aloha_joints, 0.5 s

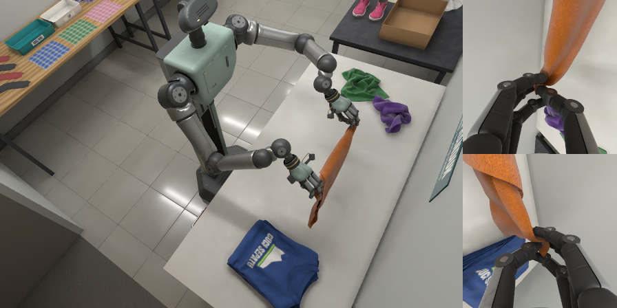R joints 35 14 -10 99 -37 -83 54, 737 -232 1128, 74 -12 -67, 66 -7 74, 2, tips 0 -5 143, 23 -2 143, 0 15 148, -23 -10 141. L joints 64 34 -54 95 -71 -52 120, 729 159 1125, 72 -4 -69, -69 1 -72, 0, tips 0 3 143, 23 1 142, 0 -15 149, -23 8 141. Torso joints 849. Base. Camera 873 -750 2266, -39 37 -84, 82 56 -14
[1.124, 0.588, -0.937, 1.653, -1.231, -0.909, 2.095, 0.00, 0.000, 0.003, 0.143, 0.023, 0.001, 0.142, 0.000, -0.015, 0.149, -0.023, 0.008, 0.141, 0.602, 0.247, -0.183, 1.729, -0.646, -1.453, 0.945, 0.02, 0.000, -0.005, 0.143, 0.023, -0.002, 0.143, 0.000, 0.015, 0.148, -0.023, -0.010, 0.141, 0.849, 0.000, 0.000, 0.000]

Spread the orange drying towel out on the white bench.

[1.123, 0.589, -0.936, 1.656, -1.233, -0.910, 2.097, 0.00, 0.000, -0.015, 0.131, 0.023, 0.003, 0.141, 0.000, 0.008, 0.140, -0.023, 0.008, 0.141, 0.601, 0.246, -0.185, 1.732, -0.645, -1.455, 0.945, 0.00, 0.000, 0.013, 0.132, 0.023, -0.007, 0.141, 0.000, -0.004, 0.141, -0.023, -0.011, 0.141, 0.849, 0.000, 0.000, 0.000]
